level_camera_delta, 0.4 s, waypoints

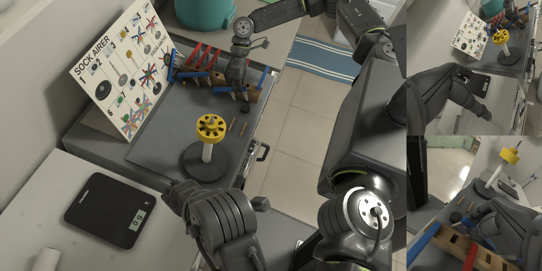R 184 856 766, 20 98 -8, -39 0 -92, 8, tips 13 28 104, 20 48 106, 6 49 105, -8 34 54, -18 33 49. L 21 595 219, 4 100 -8, 50 -8 -86, 81, tips 13 10 103, 18 -89 104, 3 -90 105, -11 -90 102, -24 -88 86. Base. Camera 939, 6 83 55, 100 -7 0

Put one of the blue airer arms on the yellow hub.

R500475495500501500492t502514495i499493497m499493497r500500497l501500497 L499500499t500500500i500500500 B500500500
